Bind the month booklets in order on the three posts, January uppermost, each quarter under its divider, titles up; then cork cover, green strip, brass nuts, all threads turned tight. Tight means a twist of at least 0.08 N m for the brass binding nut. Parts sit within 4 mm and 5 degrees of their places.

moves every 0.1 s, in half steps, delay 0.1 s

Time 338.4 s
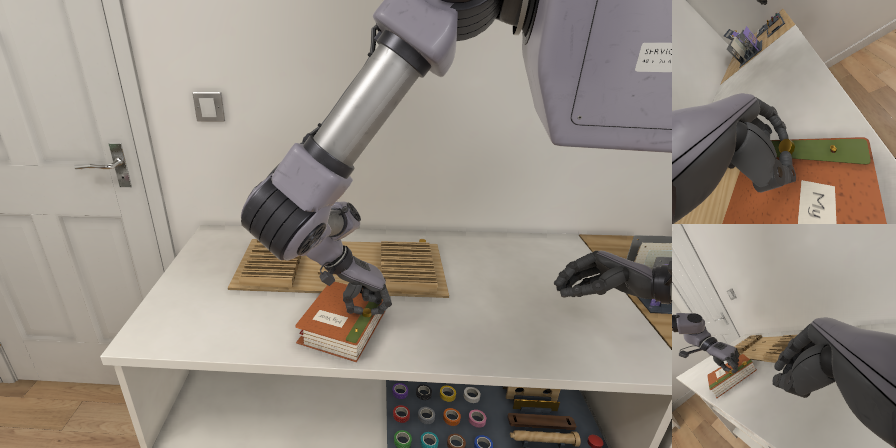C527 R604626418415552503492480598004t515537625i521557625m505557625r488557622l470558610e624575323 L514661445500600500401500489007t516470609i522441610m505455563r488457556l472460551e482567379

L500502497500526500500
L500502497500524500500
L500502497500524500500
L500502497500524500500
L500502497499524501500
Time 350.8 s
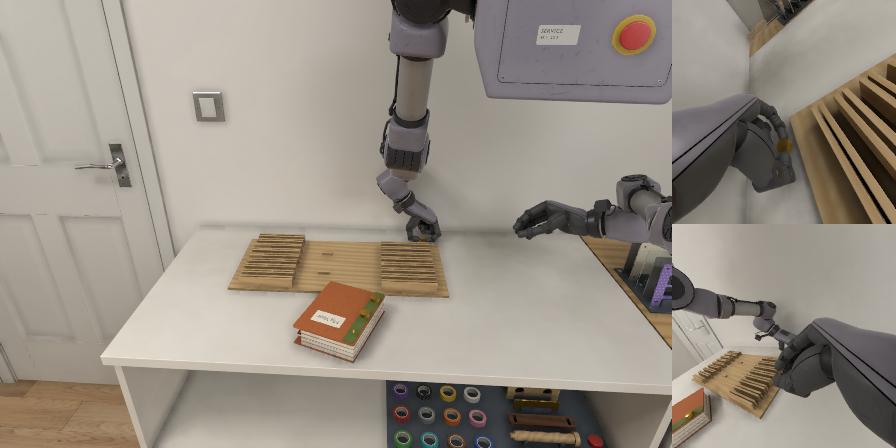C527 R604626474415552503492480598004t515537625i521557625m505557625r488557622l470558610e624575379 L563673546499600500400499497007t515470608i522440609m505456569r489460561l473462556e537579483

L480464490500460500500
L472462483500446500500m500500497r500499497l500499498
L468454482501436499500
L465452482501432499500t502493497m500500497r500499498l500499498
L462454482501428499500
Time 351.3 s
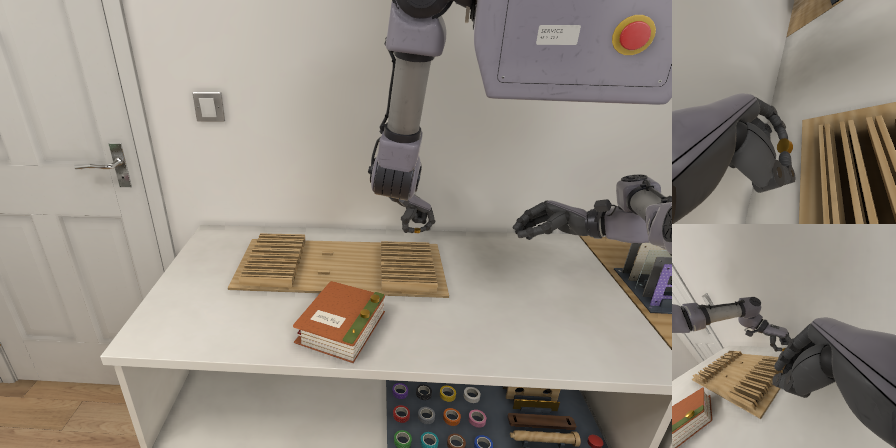C527 R604626474415552503492480598004t515537625i521557625m505557625r488557622l470558610e624575379 L557662543499600500411500454007t515470608i522440609m505456565r488459557l473461553e529585462

L462456479500428500500
L462456476500430500500m500499499r500498499l500499498
L462458476500430500500
L461460475500430500500
L459460473501430501500
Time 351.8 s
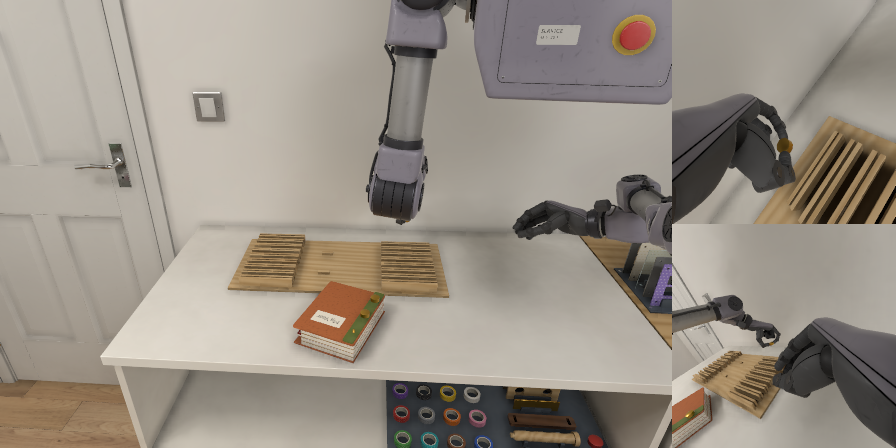C527 R604626474415552503492480598004t515537625i521557625m505557625r488557622l470558610e624575379 L546650536500600500458500409007t515470608i522440609m505455563r488457556l472460551e526586439

L459462471501430501500
L459466471501428501500
L459468471500430500500
L459470468499430501500
L458472466499430501500
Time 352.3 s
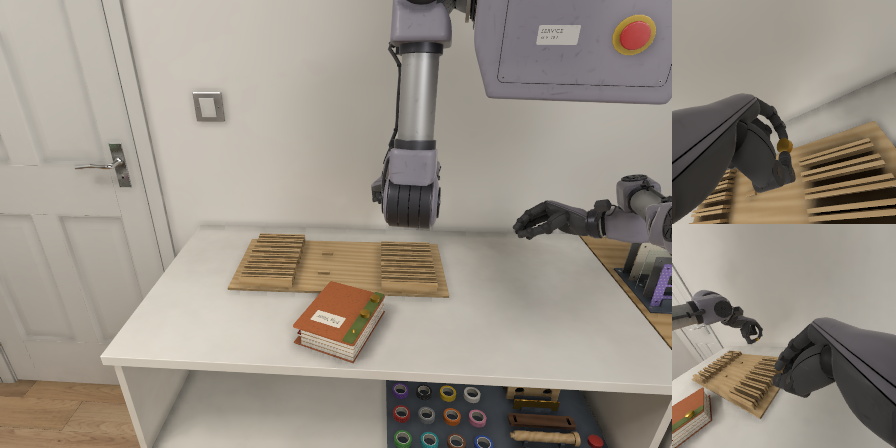C527 R604626474415552503492480598004t515537625i521557625m505557625r488557622l470558610e624575379 L534639527501600500528500404007t515470608i522440609m505455563r488457556l472460551e532583423

L459474465500430503500
L456476462500430503500
L457482461499432501500
L456486459499430501500
L457490458499430501500
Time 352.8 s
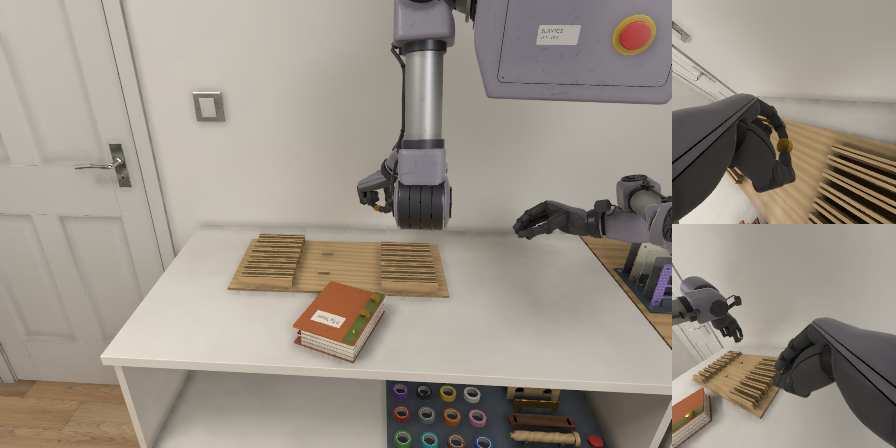C527 R604626474415552503492480598004t515537625i521557625m505557625r488557622l470558610e624575379 L524634518500600501577500436007t515470608i522440609m505455563r488457556l472460551e535582420

L458496454499430501500
L460504452499430501500
L463514452497430500500
L470526456497432500500
L478538458499432501500
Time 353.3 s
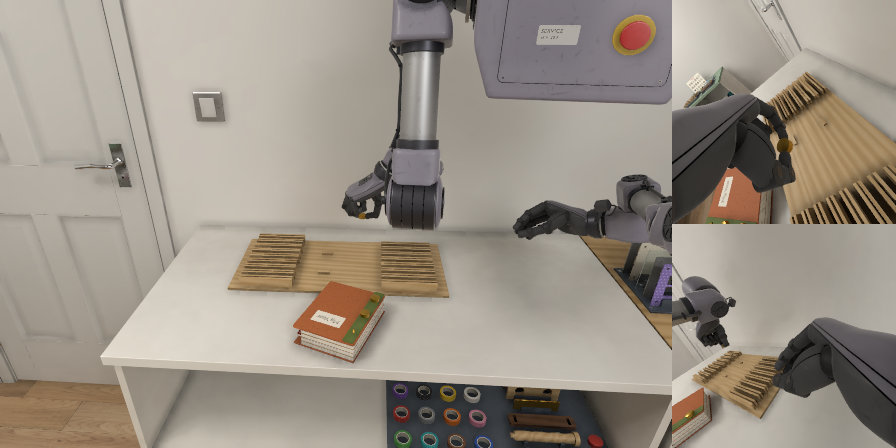C527 R604626474415552503492480598004t515537625i521557625m505557625r488557622l470558610e624575379 L512635504500600501600500502007t515470608i522440609m505455563r488457556l472460551e531583423

L490548464499430501500
L499554472499430499500
L505552480499434499500
L508548486497440500500
L510540493499454501500
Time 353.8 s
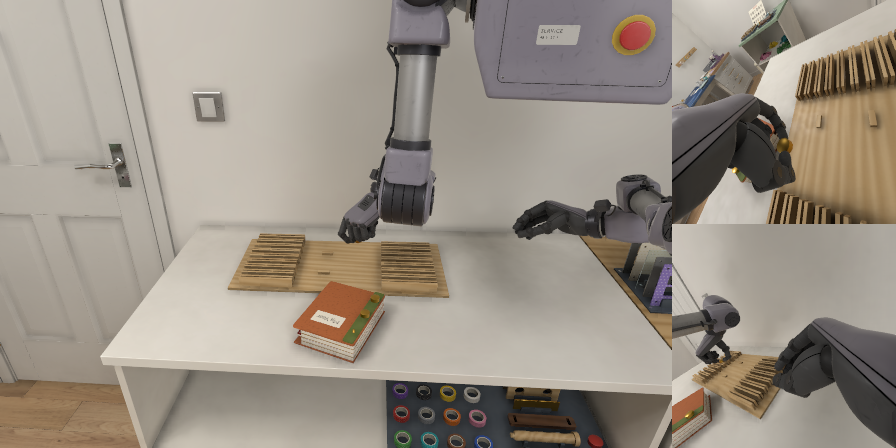C527 R604626474415552503492480598004t515537625i521557625m505557625r488557622l470558610e624575379 L512649497500600500580500560007t515470608i522440609m505455563r488457556l472460551e529585433

L508532497500468500500
L504520498499484499500t503494498i499508496
L501508499499494499500
hold
hold
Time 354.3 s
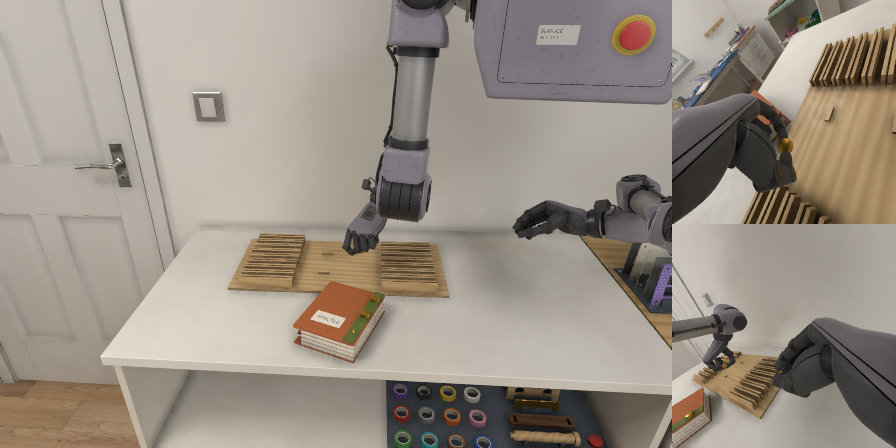C527 R604626474415552503492480598004t515537625i521557625m505557625r488557622l470558610e624575379 L513654497500600500570500572007t516470608i522441609m505455563r488457556l472460551e529586437

hold
B497499500
B488498500
B476496500
B464494500
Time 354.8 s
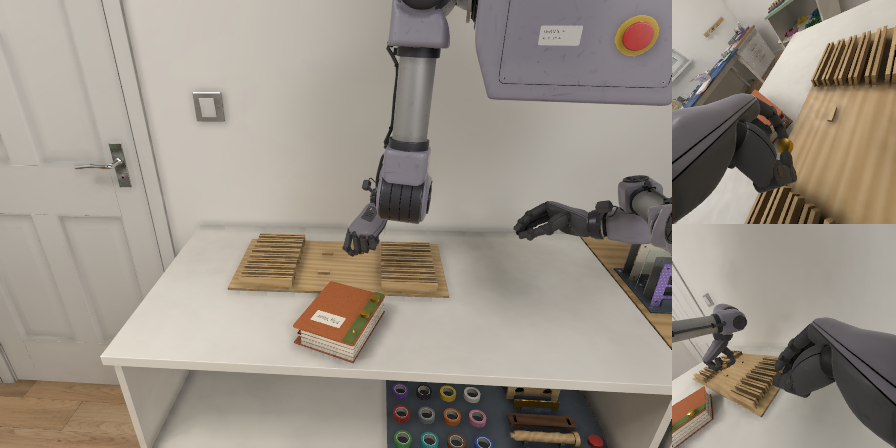C527 R604626469415552503492480598004t515537625i521557625m505557625r488557622l470558610e624575374 L513654492500600500570500572007t516470608i522441609m505455563r488457556l472460551e528586432

B454492500
L500500497 B447491500
B442491500
B438490500
B436489500
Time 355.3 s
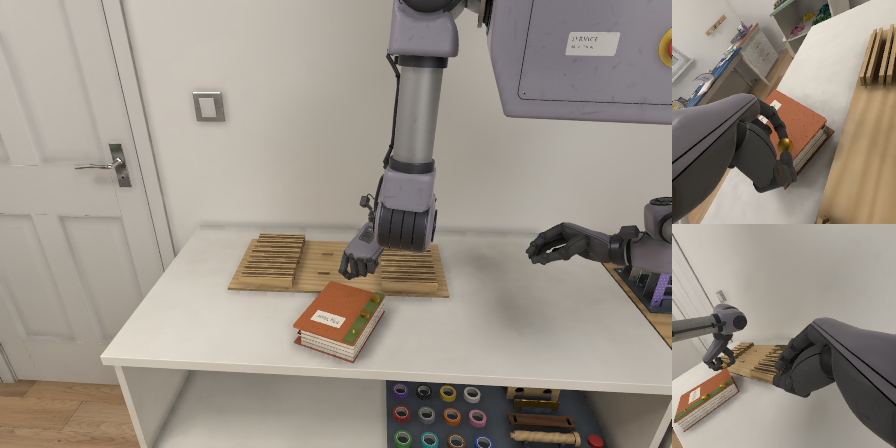C527 R601626443415552503492480598004t515537625i521557625m505557625r488557622l470558610e621575352 L510653466500600500570500572007t516470608i522441609m505455563r488457556l472460551e526586409

B438490500
B443491500
B451492500
B459493500
B470495500
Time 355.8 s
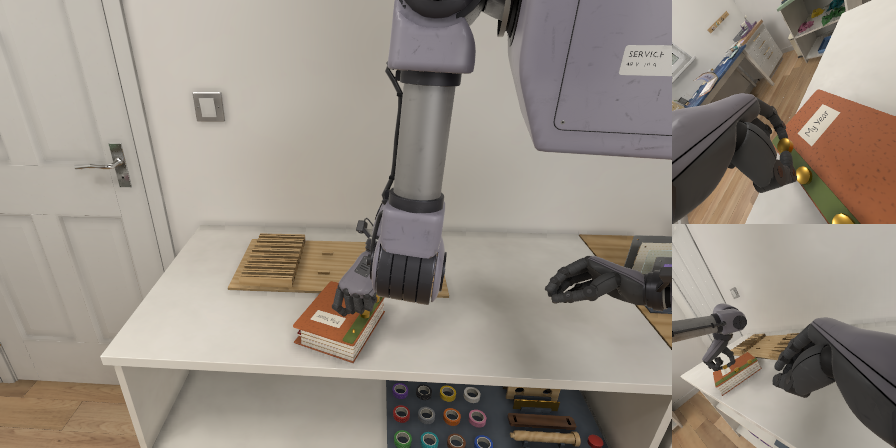C527 R597626409415552503492481598004t515537625i521557625m505557625r488557622l470558610e618575314 L507654432500600500570500572007t516470608i522441609m505455563r488457556l472460551e522586372

B482497500
hold
hold
hold
hold
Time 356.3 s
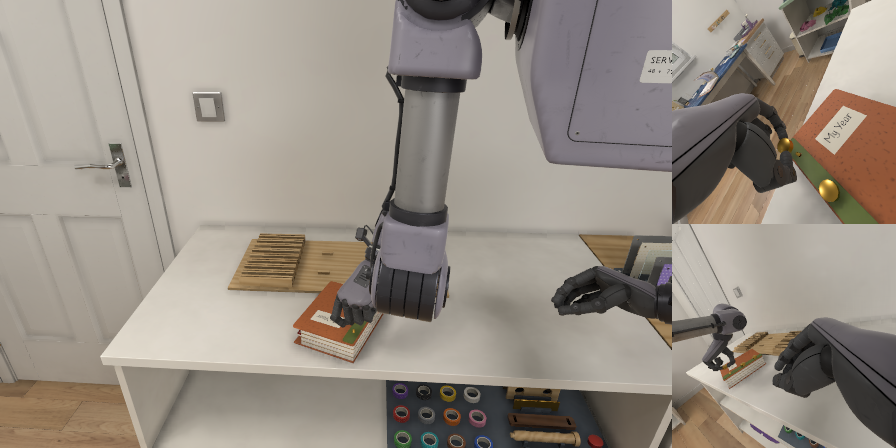C527 R597626405415552503492480598004t515537625i521557625m505557625r488557622l470558610e617575310 L506653428500600500570500572007t516470608i522441609m505455563r488457556l472460551e522586367

hold
hold
L500508500
L501514501
L502518504
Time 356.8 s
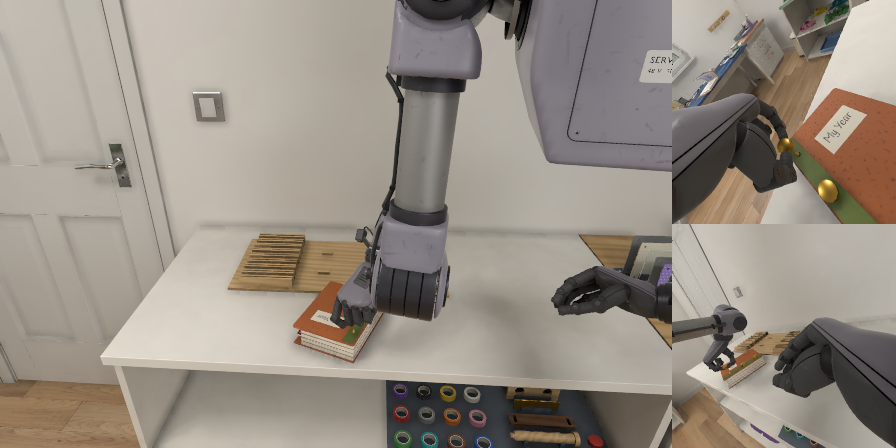C527 R597626405415552503492480598004t515537625i521557625m505557625r488557622l470558610e617575310 L506655428500600500570500572007t516470608i522441609m505455563r488457556l472460551e522586368

L500518503
L500516500
L500514500
L500510500
L500506500
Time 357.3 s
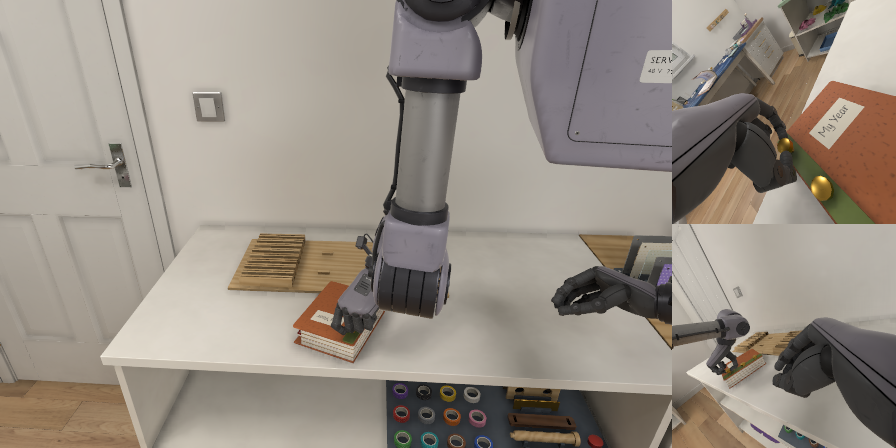C527 R597626405415552503492480598004t515537625i521557625m505557625r488557622l470558610e617575310 L506659428500600500570500572007t516470608i522441609m505455563r488457556l472460551e523586370

L500506500
L500506500
hold
hold
L500500500
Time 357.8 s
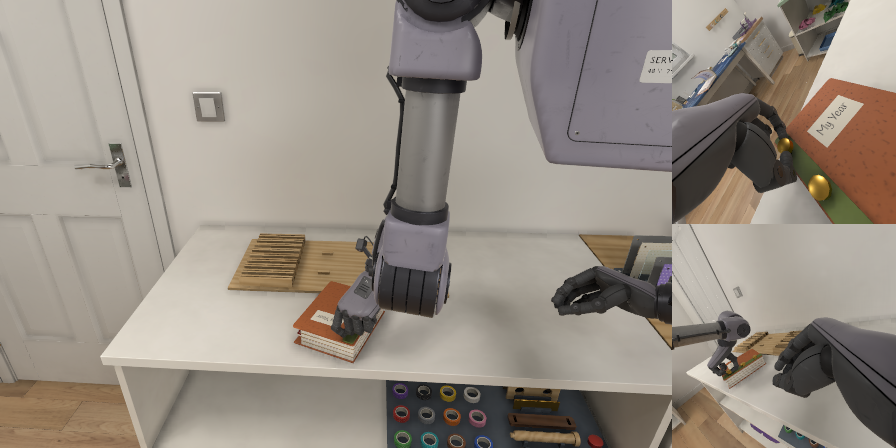C527 R597626405415552503492480598004t515537625i521557625m505557625r488557622l470558610e617575310 L506660428500600500570500572007t516471608i522441609m505455563r488457556l472460551e523586370

Lt500493498
hold
hold
hold
hold
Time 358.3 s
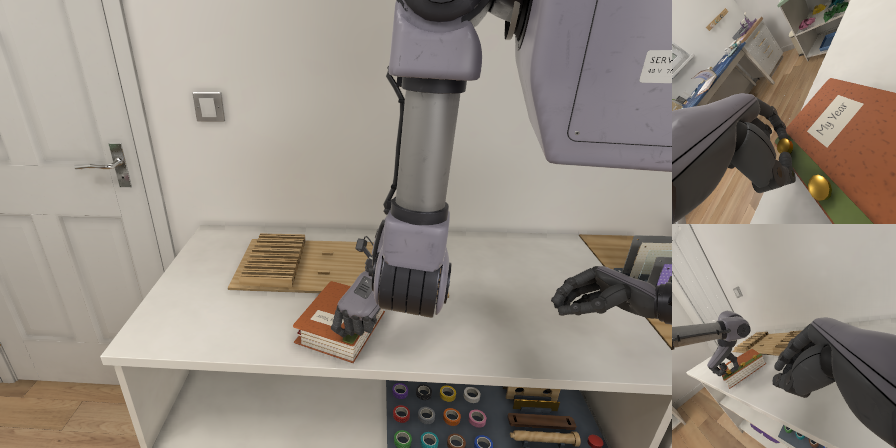C527 R597626405415552503492480598004t515537625i521557625m505557625r488557622l470558610e617575310 L506660428500600500570500572007t515471608i522441609m505455563r488457556l472460551e523586370

hold
L500502503
L500506503
L500508500501506501500
L500504500503520500500
L500504500501542499500
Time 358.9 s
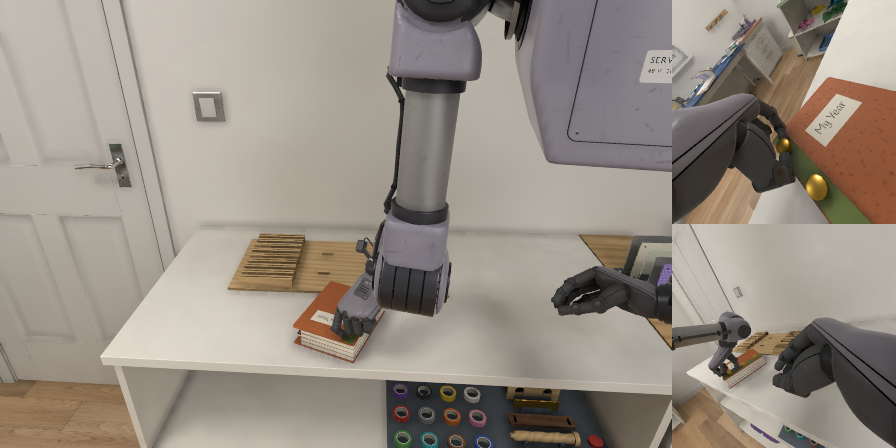C527 R597626405415552503492480598004t515537625i521557625m505557625r488557622l470558610e617575310 L506662428500600500573500569007t515470608i522441609m505455563r488457556l472460551e524586369

L497504500500566500500
L499502499500562500500t503493498
L500502500500532500500
L500502500
hold
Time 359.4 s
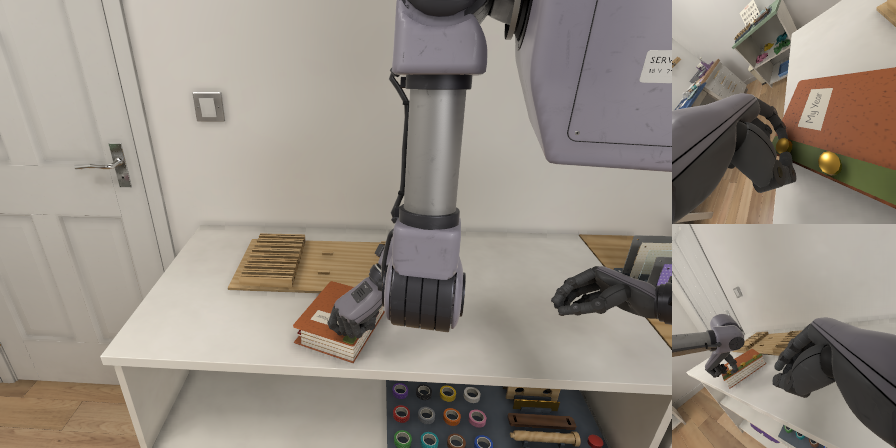C527 R597626405415552503492480598004t515537625i521557625m505557625r488557622l470558610e617575310 L506662428500600500594500534007t516470608i522442608m505455563r488457556l472460551e525585361

hold
L500502500500520500500
L500502500500544500500
L500502500501574501500
L499502501501596501500
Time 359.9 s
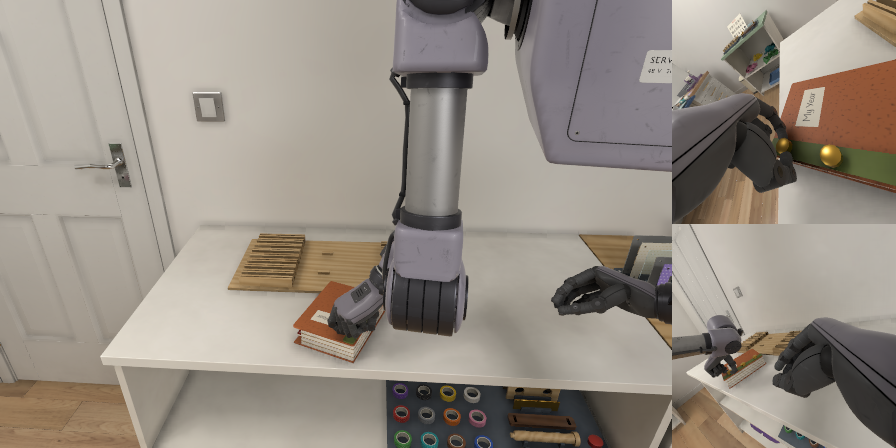C527 R597626405415552503492480598004t515537625i521557625m505557625r488557622l470558610e617575310 L506662428500600500598500519007t516470608i522442608m505455563r488457556l472460551e525584357

L499502501500606500500
L500502503500610500500
L501502501500610500500t501493497i500506498
L501502501501610499500
L503502500501604499500
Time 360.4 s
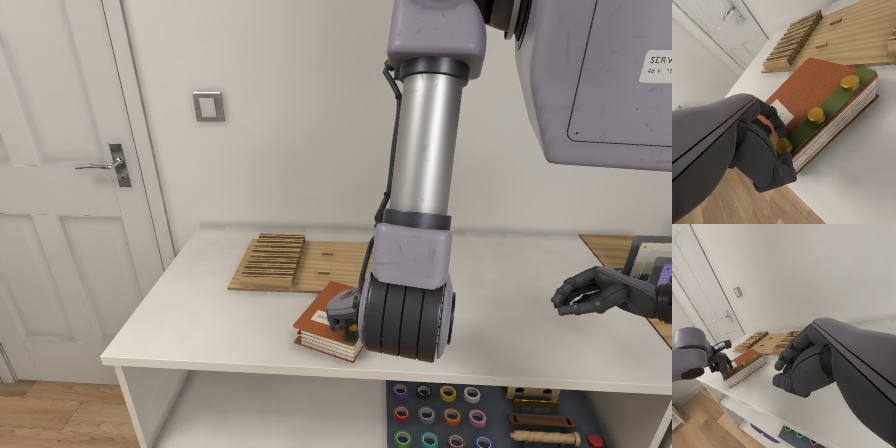C527 R597626405415552503492480598004t515537625i521557625m505557625r488557622l470558610e617575310 L505662429499600499572500431007t516470608i522441608m505455563r488457556l472460551e515576340

L503502500501600499500
L503502500501588499500
L501502499501576499500
L501502499500570500500
L501502499500570500500
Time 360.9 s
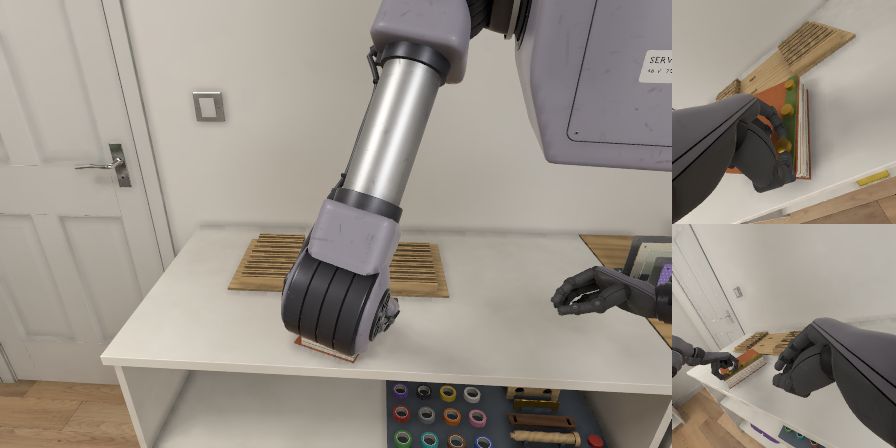C527 R597626405415552503492480598004t515537625i521557625m505557625r488557622l470558610e617575310 L505662430500600500495500400007t516470608i522441609m505455563r488457556l472460551e497570338

L501502499500570500500
L501502499497578500500
L503502497497582500500
L503502497499592499500
L504502496499602499500
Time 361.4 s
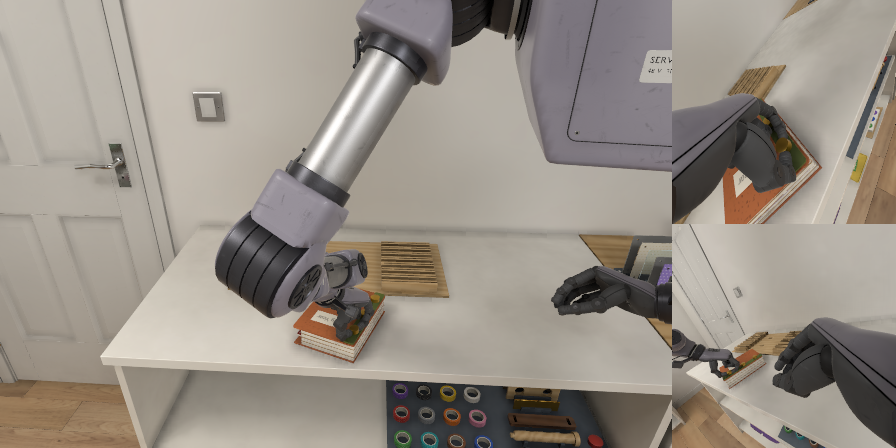C527 R597626405415552503492480598004t515537625i521557625m505557625r488557622l470558610e617575310 L506662430499600501432500427007t516470608i522441609m505455563r488457556l472460551e479565349

L503500497497608500500
L501502496497610500500
L501502496499608499500
L501502496499608501500
L501502496499610501500
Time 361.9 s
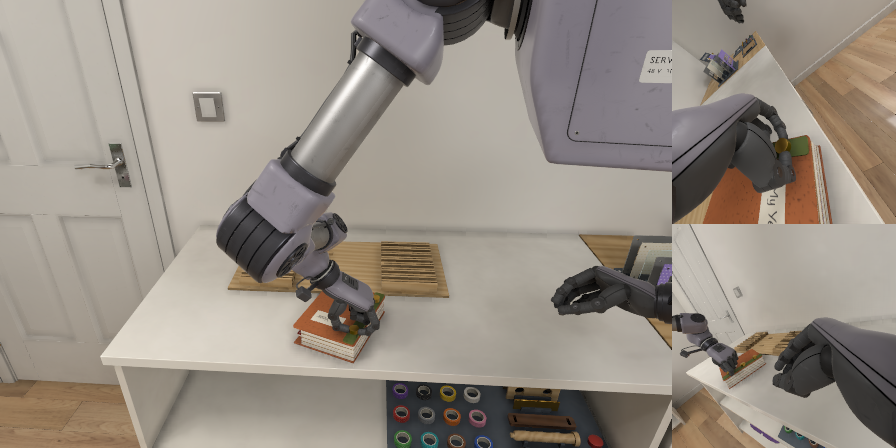C527 R597626405415552503492480598004t515537625i521557625m505557625r488557622l470558610e617575310 L507662430500600501403500526007t516470608i522441609m505455563r488457556l472460551e481572372

L500502494499608501500
L498500496499590501500
L498500496497570503500
L500502497497542503500
L499502499499516501500
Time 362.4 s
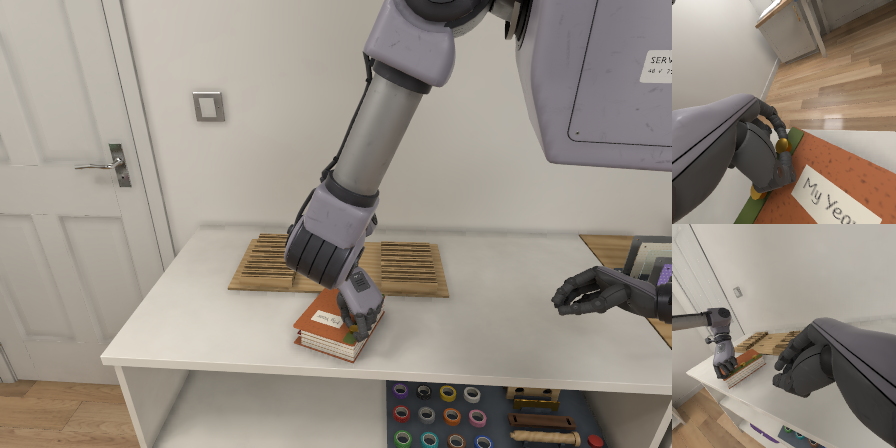C527 R597626405415553503492480598004t515537625i521557625m505557625r488557622l470558610e617575310 L507662429501600501450500586007t516470608i522441609m505455563r488457556l472460551e496580380

L499500499
hold
Lt501494498
Lt501497499i500503499
Lt500501500i500500501
L500498500501498501500i500499500
L501494501501496501500t500501500
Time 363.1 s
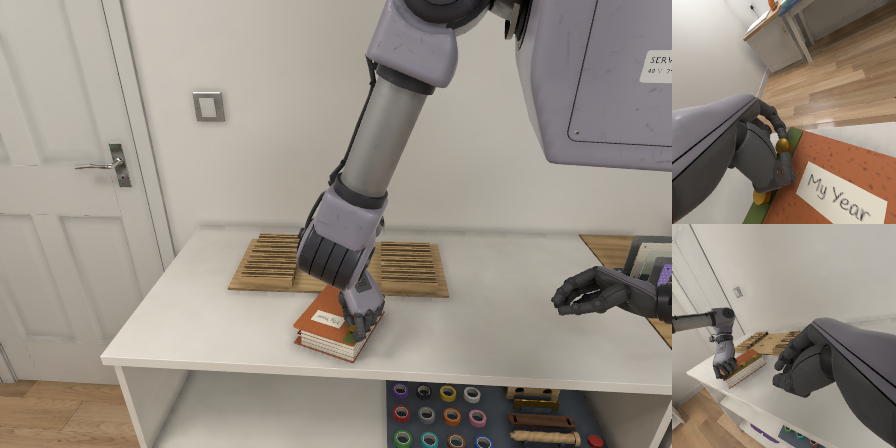C527 R597626405415552503492480598004t515537625i521557625m505557625r488557622l470558610e617575310 L507662429500600500456500590008t515471608i522441610m505455563r488457556l472460551e498581380

L501494501500484500500i500499499
L500494503500464500500t500502499i500498499
L499496501500436500500t501505500i501493500m500500502r500501502l500501501
L499498501501410499500t500508500i501490500m500501506r500501505l500501504
L497498503501396499500t500504500i501492500m500502507r500501505l500501505
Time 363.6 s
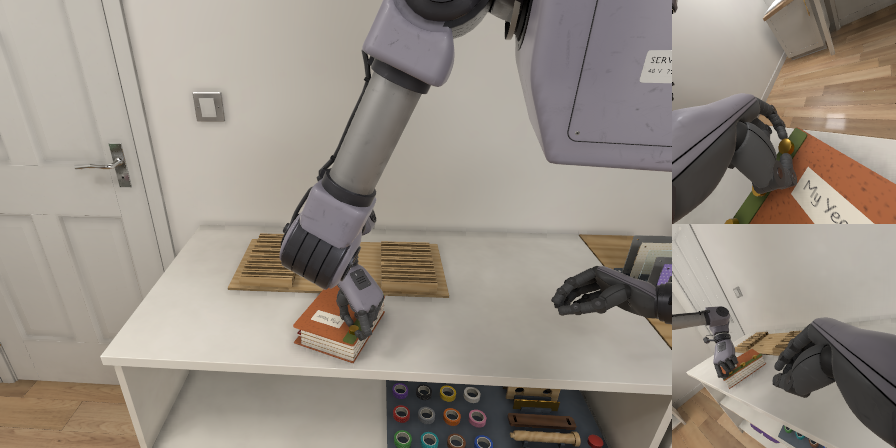C527 R597626405415552503492480598004t515537625i521557625m505557625r488557622l470558610e617575310 L507661429499600500433499574013t515474608i522437609m505455563r488457556l472460551e491578378

L497498503501392499500t499500500i500497500m500501507r500501505l500500506
L497498503501390499500t500498500m500500506r500501505l500501505
L496500502503390497500r500501504
L497500500503392497500r500501503l500501502
L497500500501394499500m500500501r500501502
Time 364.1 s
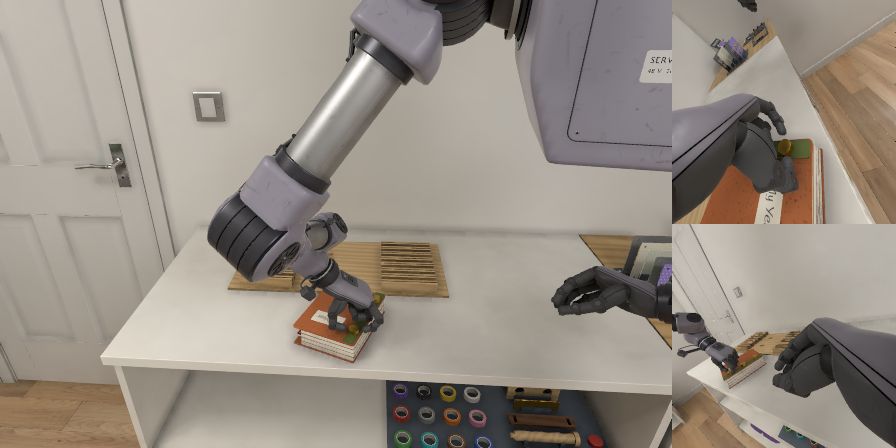C527 R597626405415552503492480598004t515537625i521557625m505557625r488557622l470558610e617575310 L506661430499600499403499474019t515477608i523430609m505457573r489459564l473462559e473564360

L497500500503396500500
L499498499503406500500
L499498499503412500500
L500500500504422501500
L501500499503426503500
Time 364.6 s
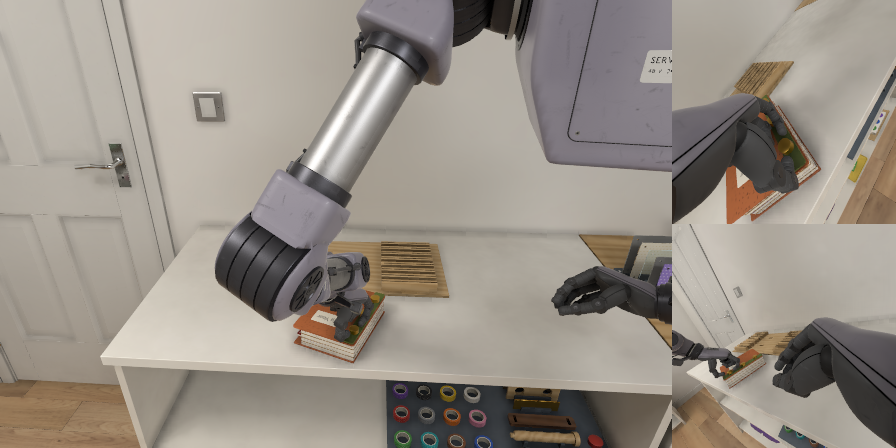C527 R597626405415552503492480598004t515537625i521557625m505557625r488557622l470558610e617575310 L505660430500600499459499409018t515477608i523430609m505457574r489460566l473462559e488567341

L503500497501428501500
L501500499501424501500
L501502499501418501500
L501500499501404501500
L501500499501396501500
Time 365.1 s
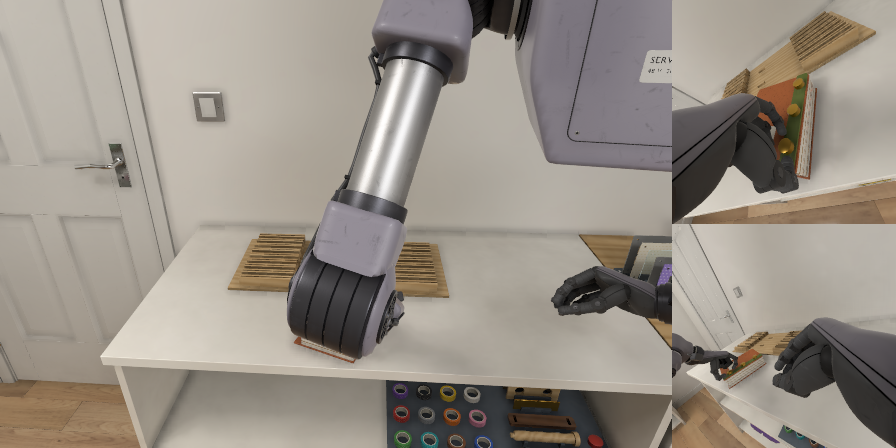C527 R597626405415552503492480598004t515537625i521557625m505557625r488557622l470558610e617575310 L505660429500600499522499402018t515477608i523430609m505457574r489460566l473462559e501571336

L501500499501394501500
L501500499501392501500
L501500499499392501500
L503500497497392500500
L504500498497392500500
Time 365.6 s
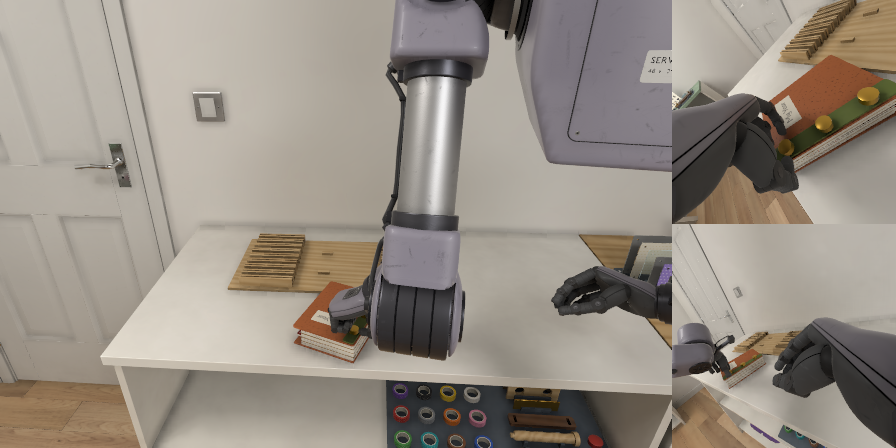C527 R597626405415553503492480598004t515537625i521557625m505557625r488557622l470558610e617575310 L505660428500600501594500466018t515477608i523430609m505457574r489460566l473462559e521579345

L504500498497392500500
L506500500497394500500
L504500501497408500500
L503500500497430500500
L501500499499458499500
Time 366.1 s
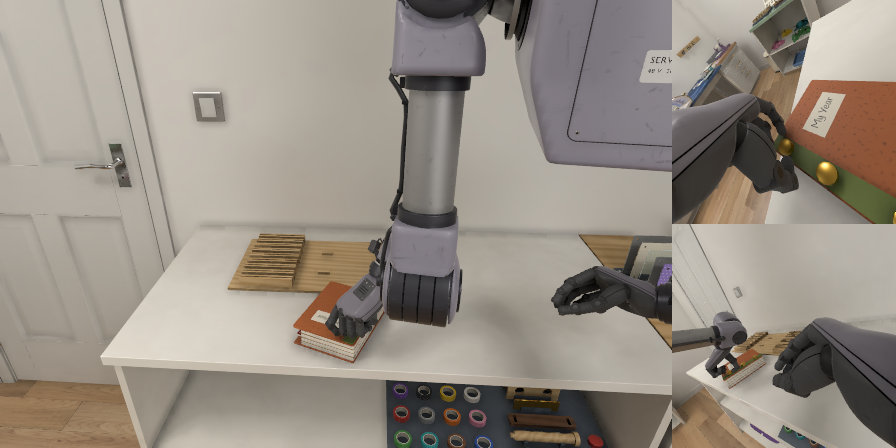C527 R597626405415552503492480598004t515537625i521557625m505557625r488557622l470558610e617575310 L506660428500600501582500558018t515477608i523430609m505457574r489460566l473462559e525586366

L501500501499484499500
hold
hold
L500502497
L500502497499500499500t500496500i500504500
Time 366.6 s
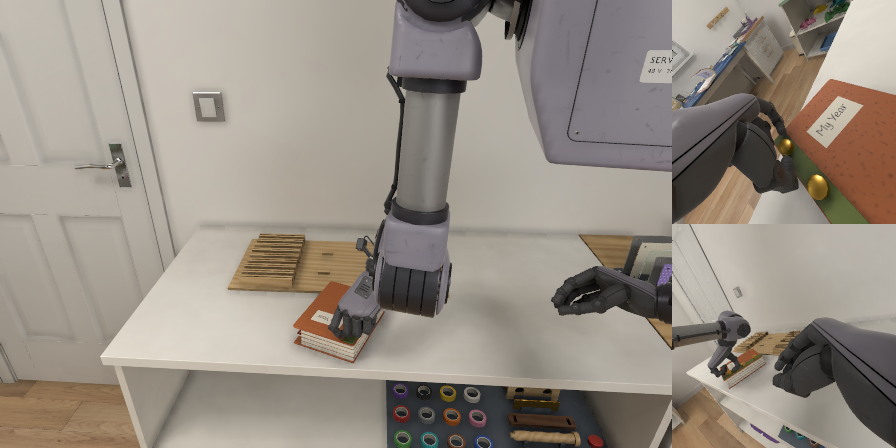C527 R597626405415552503492480598004t515537625i521557625m505557625r488557622l470558610e617575310 L506660428499600501569500572018t515477608i523430609m505457574r489460566l473462559e523586370

L501502499
L500502500t500496500i500504500
Li500504500
Lt500498500i500504500
L500500500499502499500i500504500
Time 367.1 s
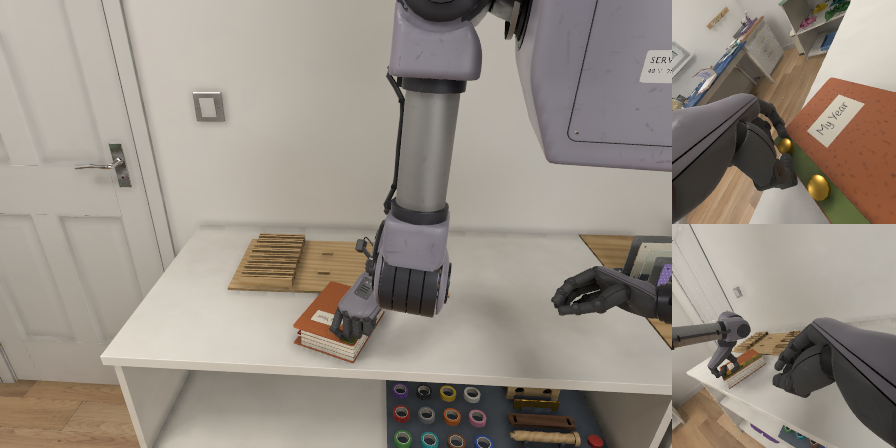C527 R597626405415552503492480598004t515537625i521557625m505557625r488557622l470558610e617575310 L506661428500600500569500572011t516473608i522436609m505457574r489460566l473462559e523586370

Lt500502500i500504500
Li500504500
Lt500501500i500500501
Lt501495499i500503498m500500499r500500499l500500499
L501500501500504500500t501490497i500507496m500500497r500500497l500500497
L500500500500520500500t501489496i499509494
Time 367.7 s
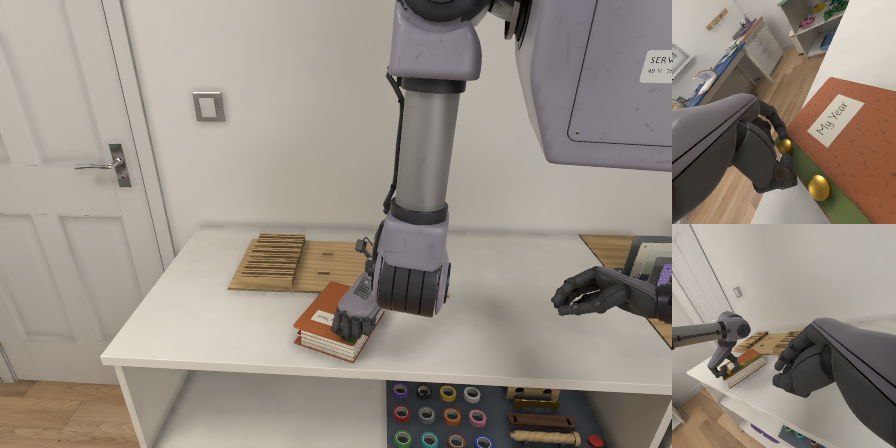C527 R597626405415552503492480598004t515537625i521557625m505557625r488557622l470558610e617575310 L506661428501600499570500572010t516473608i522440610m505457574r489460566l473462559e523586370

L499500499500540500500m500500497r500500497
L499502499503570500500t501490497i499510495m500500497r500500497l500500498
L497500500503592500500t501489496i499511495m500500497l500500498
L497500500501604499500t502488496m500500497r500500497l500500498
L499500501500604500500i499512494m500500497r500499497l500499498
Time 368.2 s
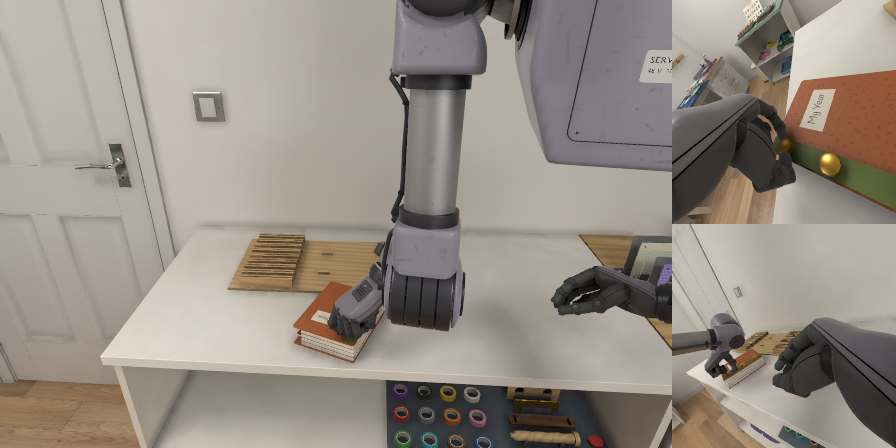C527 R597626405415552503492480598004t515537625i521557625m505557625r488557622l470558610e617575310 L506661428501600500596499530007t515470608i522440609m505457569r489460561l473462555e525584359

L499502501503606500500m500500497l500499498
L499502501503604500500
L499500501501606499500m500500497r500499498l500499498
L500502503501606499500
L501502501501606499500
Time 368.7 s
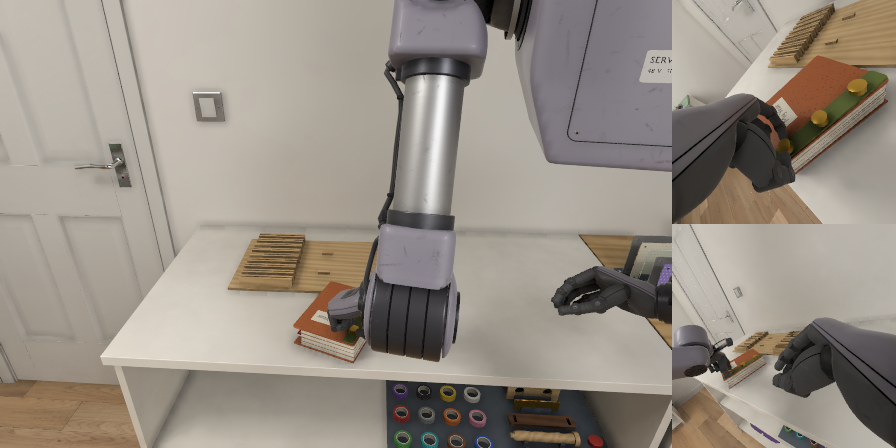C527 R597626405415552503492480598004t515537625i521557625m505557625r488557622l470558610e617575310 L505661429500600499578499437007t515470608i522440609m505457565r488459558l473461553e516577341

L501500501500604497500m500499499r500499499l500499499
L501500501500590497500
L503500500501580499500
L503500500501574499500
L500502500500570500500
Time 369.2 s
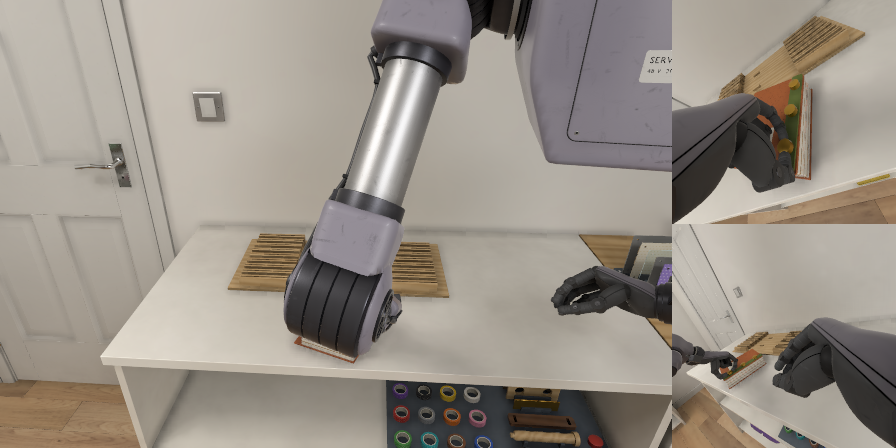C527 R597626405415552503492480598004t515537625i521557625m505557625r488557622l470558610e617575310 L505661429500600499500499400007t514470608i522440610m505456563r488457556l472460551e498570337

L500502500500572500500
L501502499499578499500
L501502499499584499500
L503502500499592499500
L504502498499596499500
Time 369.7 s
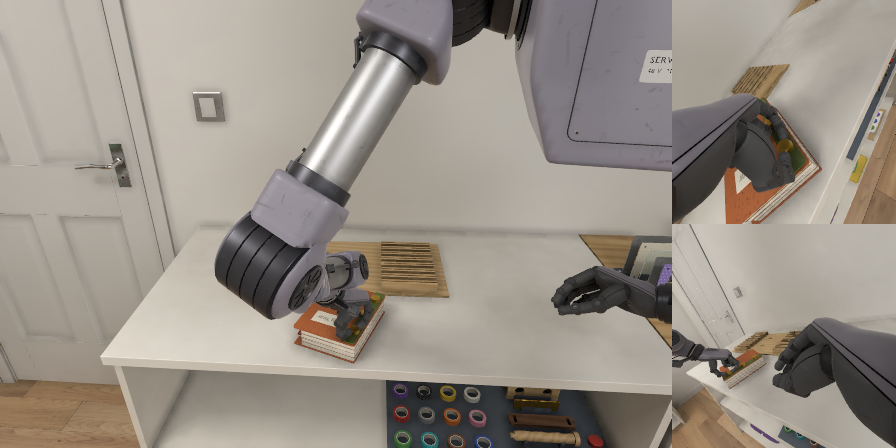C527 R597626405415552503492480598004t515537625i521557625m505557625r488557622l470558610e617575310 L506661430500600500429500430007t514470608i522440610m505456563r488457556l472460551e476564353

L503500497499602499500
L503500497499606499500
L503502497500604500500
L503502497500606500500
L501502496499604501500
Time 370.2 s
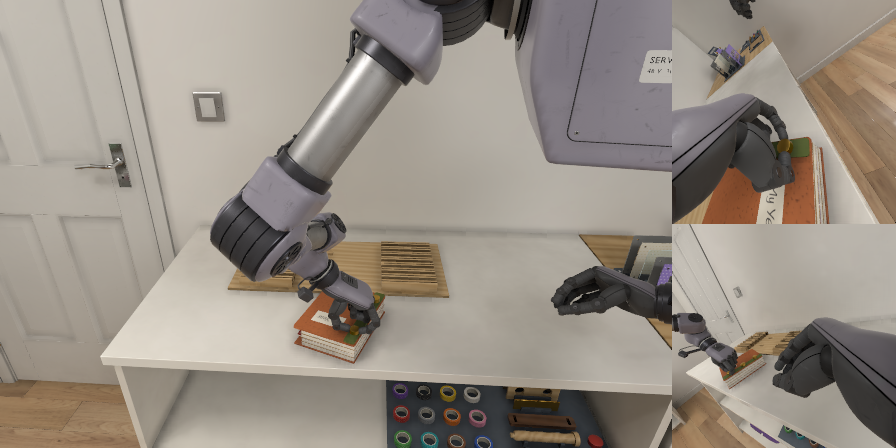C527 R597626405415552503492480598004t515537625i521557625m505557625r488557622l470558610e617575310 L507661430501600501400501509007t514470608i522440610m505456563r488457556l472460551e476568368

L501500496499598501500
L500500497499582501500
L500500497497558503500
L500500497497530503500
hold
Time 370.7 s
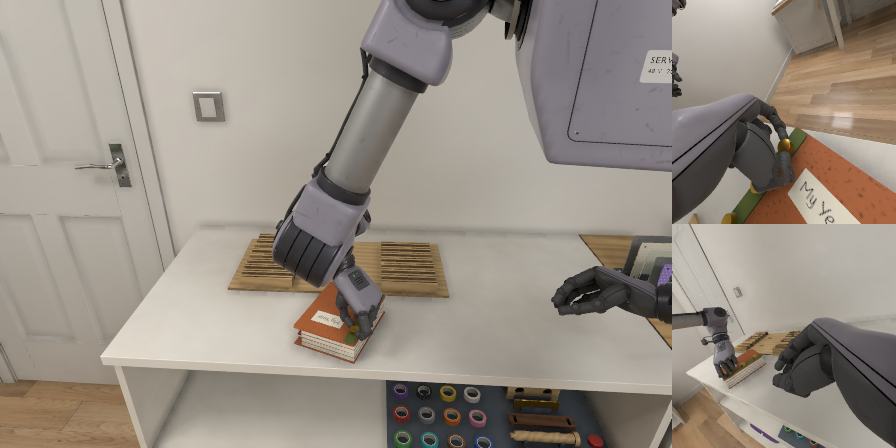C527 R597626405415552503492480598004t515537625i521557625m505557625r488557622l470558610e617575310 L507661429501600500437501578007t515470608i522440610m505456563r488457556l472460551e492579379

hold
Lt503492497i499508495m500499500
Lt503496498i500505497
Lt502498499i500503499
Lt499500500i500500501m500501500
L497500500501498501500i500499500
L497500500501496501500t499500500
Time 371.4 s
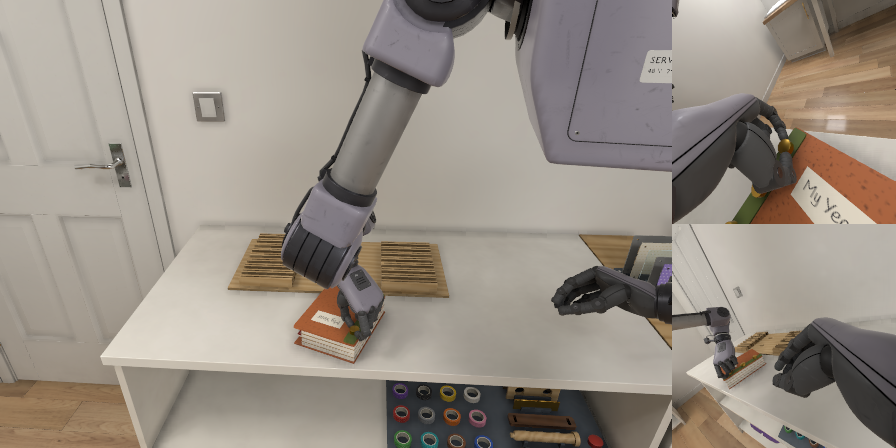C527 R597626405415552503492480598004t515537625i521557625m505557625r488557622l470558610e617575310 L507661429501600499440501580009t515471608i522440610m505455563r488457556l472460551e493579379

L500498500500486500500t500501500i500499499
L500496500500468500500i500498500
L499496501500442500500t501506501i501494500m500500501r500500501l500500501
L497498503500416500500t501508500i501492500m500501506r500501505l500501504
L497498503501400499500t501506500m500500507r500503506
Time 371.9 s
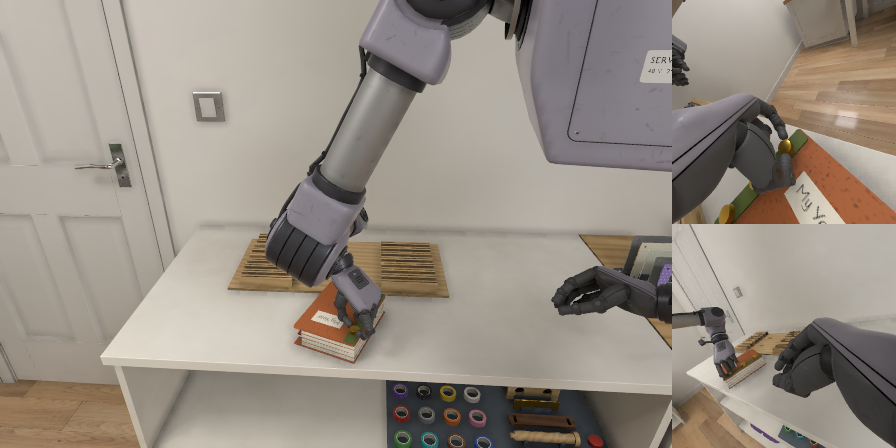C527 R597626405415552503492480598004t515537625i521557625m505557625r488557622l470558610e617575310 L507660429500600499417500556015t515475609i522435610m505456563r488457556l472460551e483574375

L497498503501394499500t500501500m500499507r500503507l500501504
L497498503501394499500t500498500m500500506r500501505l500501504
L497500503501396499500t500497500r500500504l500501504
L497500500501396499500m500501503l500501503
L499500499503400500500l500501502
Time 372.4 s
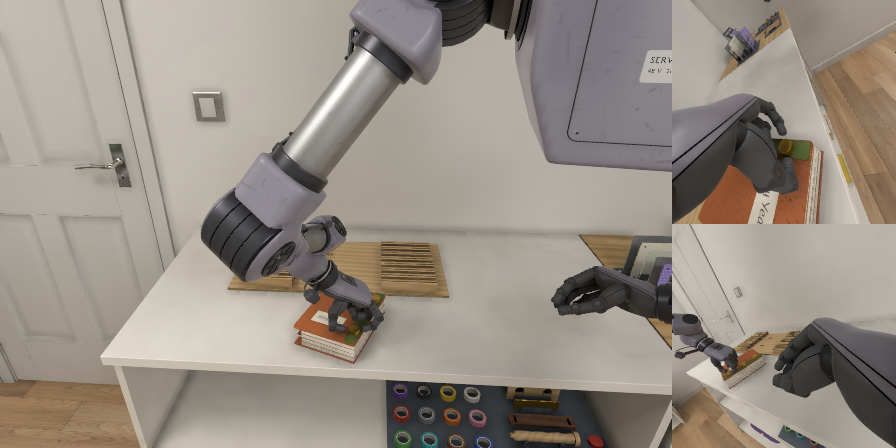C527 R597626405415552503492480598004t515537625i521557625m505557625r488557622l470558610e617575310 L506660430500600499407499463019t515477609i523430610m505457573r489460565l473462558e473563358

L499500499501404501500
L499500499501410501500
L500498500503416500500
L500498500504422501500
L500500500503428503500
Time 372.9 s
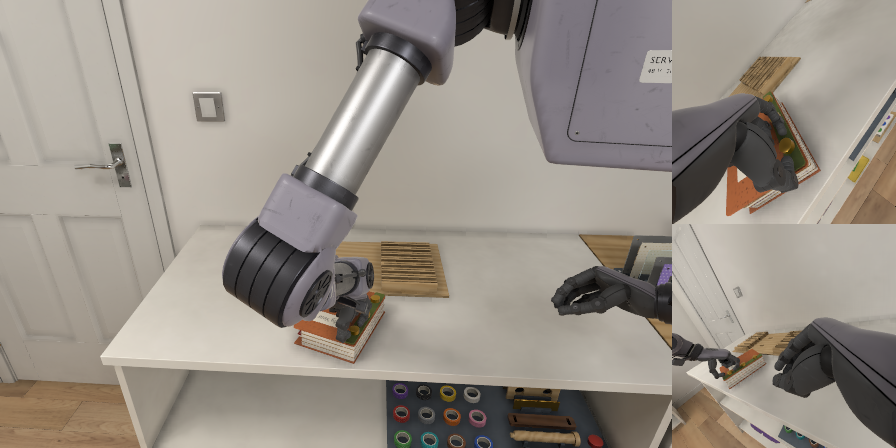C527 R597626405415552503492480598004t515537625i521557625m505557625r488557622l470558610e617575310 L505660429501600499466499406018t515476609i523430610m505457574r489460566l473463559e490567340

L501500499501426501500
L501500499501424501500
L501500499500416503500
L501500499500406503500
L501500499501400501500
